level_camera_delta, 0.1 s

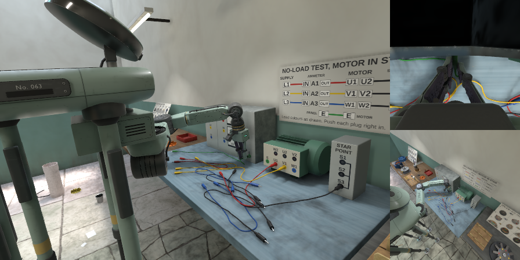R 218 388 998, 14 99 9, 51 0 -86, 11. Base. Camera 437, -2 23 97, 100 8 0

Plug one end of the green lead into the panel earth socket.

R508500505500500500489 B500500500
